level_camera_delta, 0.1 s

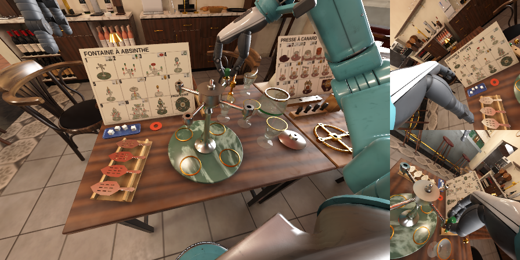R 91 164 377, 0 100 0, -95 0 31, 11, tips 14 30 124, 24 57 125, 6 55 125. L -224 51 255, 0 100 0, 45 0 -89, 96, tips 15 12 123, 21 -106 124, 4 -106 125. Base. Camera 424, 0 74 67, 100 0 0

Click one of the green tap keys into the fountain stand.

R500502500500500500503t500500500i500502500m500503500 L500500500
